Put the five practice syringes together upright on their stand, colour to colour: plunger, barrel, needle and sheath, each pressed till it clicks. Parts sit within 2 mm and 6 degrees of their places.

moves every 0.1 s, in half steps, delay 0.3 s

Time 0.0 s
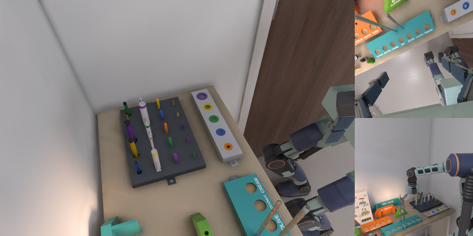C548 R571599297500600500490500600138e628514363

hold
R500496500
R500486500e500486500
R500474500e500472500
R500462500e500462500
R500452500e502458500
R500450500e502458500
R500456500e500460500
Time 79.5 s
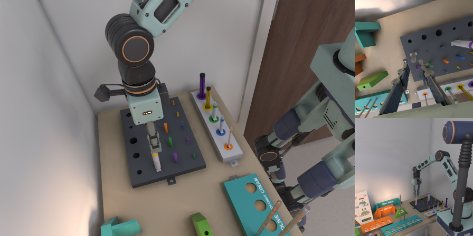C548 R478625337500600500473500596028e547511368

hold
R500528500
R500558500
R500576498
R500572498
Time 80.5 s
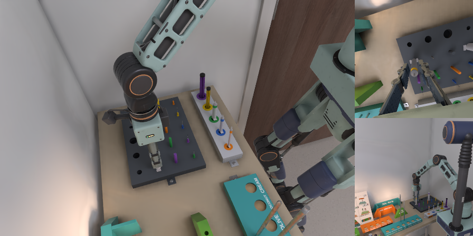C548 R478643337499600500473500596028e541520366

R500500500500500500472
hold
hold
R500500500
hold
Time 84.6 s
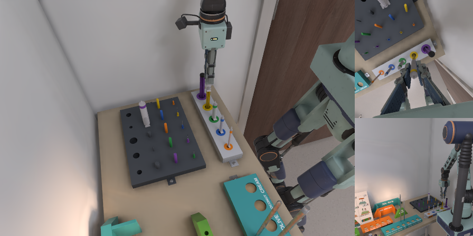C548 R519620396499600500489500599016e579485392

hold
hold
hold
R500512500
R500524500
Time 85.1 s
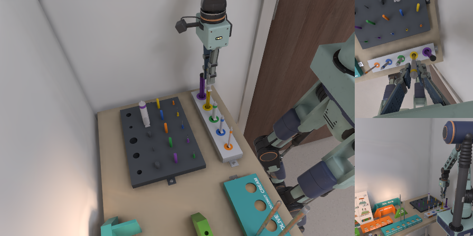C548 R519620396499600500472500596016e580485393

R500534500
R500538500
R500542500
R500544500
R502546500
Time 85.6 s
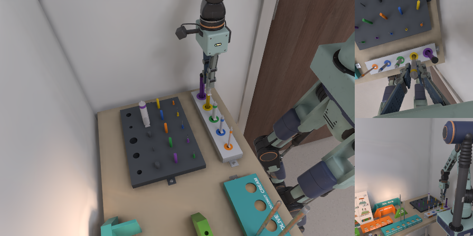C548 R519628396499600500473500596016e575488394

R502552500
R502550500
R502542500
R502534500
R502526500
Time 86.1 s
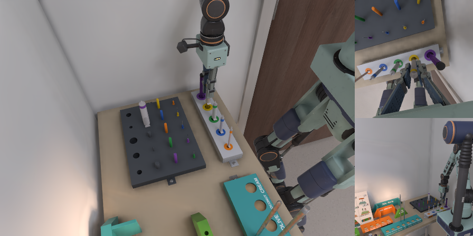C548 R519637396499600500473500596016e567493395

R502518500
hold
hold
R502510500
R500502500500500498511
hold
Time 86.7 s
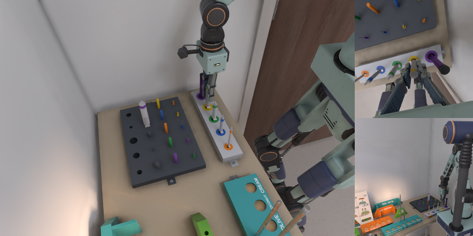C548 R519640396498600500473499596016e565495396

R500500500
hold
hold
hold
R500480500500500500508
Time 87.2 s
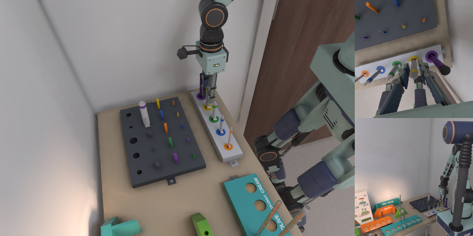C548 R519640396499600500473500596027e565495396

R500456500
R500432500e550466501
R498420498
R494426500
R484444494
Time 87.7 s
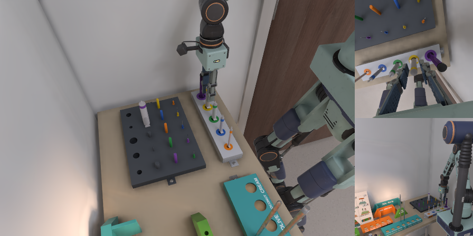C548 R519631395499600500473500596035e572490395

R452462487
R422474477
R403488472
R395494470
R395500470
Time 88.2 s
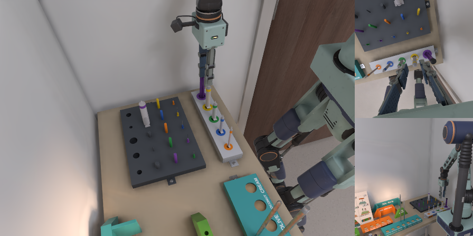C548 R512617394499600500473500596035e575488393

R393504470
R397510470
R401516472
R416520476
R434522481
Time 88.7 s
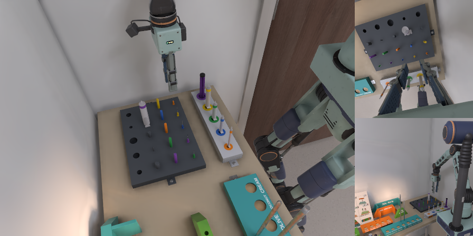C548 R484616385500600500473500596035e556501391

R458520489
R480516494
R494510498
hold
hold
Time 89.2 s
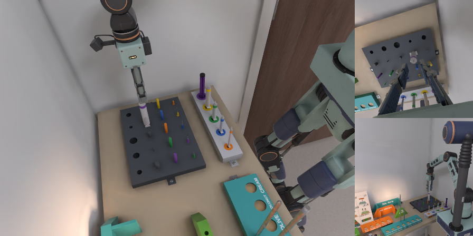C548 R466622380500600500473500596035e545514388

hold
hold
R500528500
R500558500
R500576500
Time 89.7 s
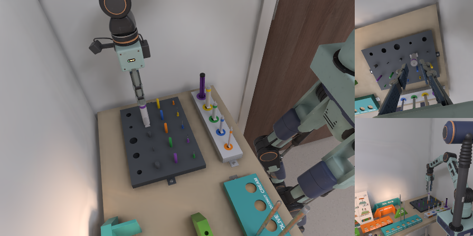C548 R466622380499600500473500596035e545514388

R500572500
R500550500
R500524500
R500508500
hold
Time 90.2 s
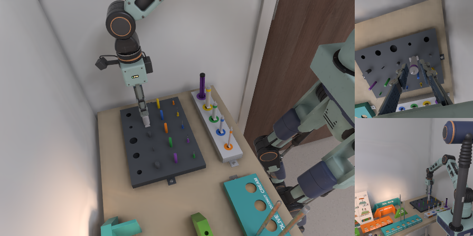C548 R465639380500600500473500596035e540522388

hold
R500500500500500500465
hold
hold
hold
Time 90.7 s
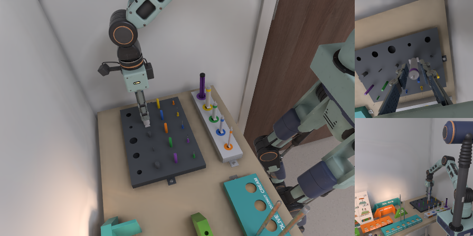C548 R465640380499600500473500596035e540523388

hold
hold
hold
hold
R500482500
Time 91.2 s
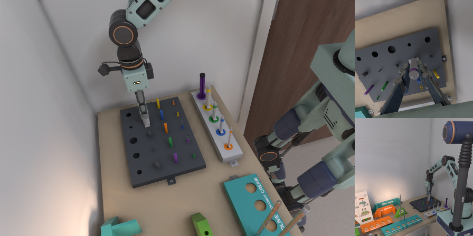C548 R465640380499600500473500596021e540523388

R500464500
R502448500
R508444504500502500500
R528444517500506500500e532454515
R551450531500512498500
R569454543500516498500
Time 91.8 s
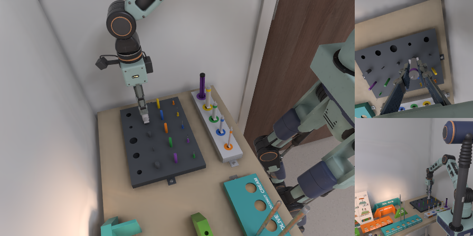C548 R466630380499600500473499596021e543517388

R577458549500520498500
R581462551500520498500
R585466552500520498500
R585468550500522498500
R585470550500522498500
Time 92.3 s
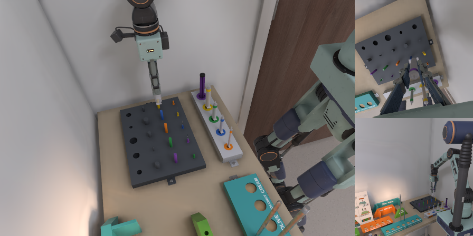C548 R484618392499600500488499599021e559500393

R583474550500520498500
R579480549500518498500
R569488541500516498500
R553496533500514498500
R530506519
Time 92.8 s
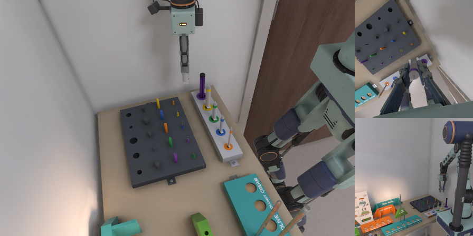C548 R507610405499600500508500600021e577487394

R512512508
R502510502
hold
hold
hold
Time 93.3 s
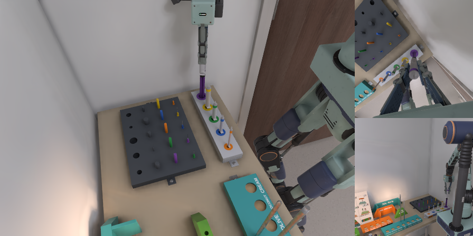C548 R515611410500600500514500599021e581485395

R498506500
R500510500
R500510500500486500500
R500508500500470500500
R500506500500464500500
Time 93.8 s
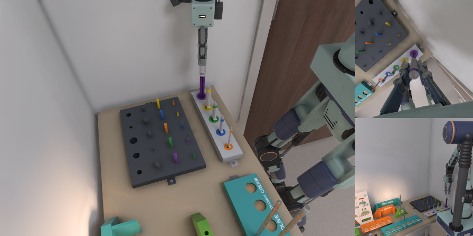C548 R515612410500600500514500599021e580485395

R500502500500464500500
R500500500500464500500
R500500500500466500500
R500500500500478500500
hold
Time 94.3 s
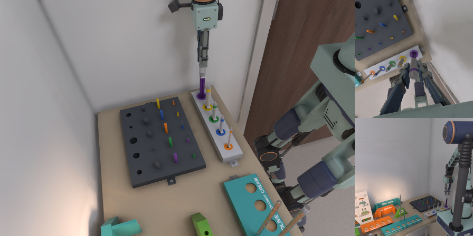C548 R515614410500600500479500598021e580486397

hold
R500512500
R500526500
R500538500
R502544500
